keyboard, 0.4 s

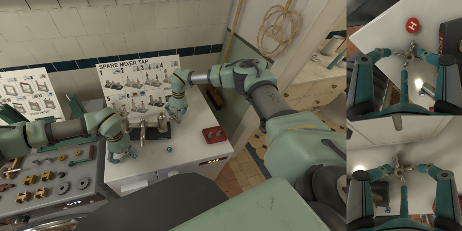R 24 607 526, 0 100 0, 93 0 -37, 65, tips 0 -40 146, 35 20 146, -35 20 146. L -214 607 298, 0 100 0, -29 0 96, 65, tips 0 40 146, 35 -20 147, -35 -20 147. Base. Head -22 49. Camera 1484, 0 75 66, 100 0 0

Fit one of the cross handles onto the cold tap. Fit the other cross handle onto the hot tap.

R> a1 f5 x12 thumb 0 5 0 index -5 -2 0 middle 5 -3 0 L> f5 x14 thumb 0 -6 0 index -6 4 0 middle 5 3 0
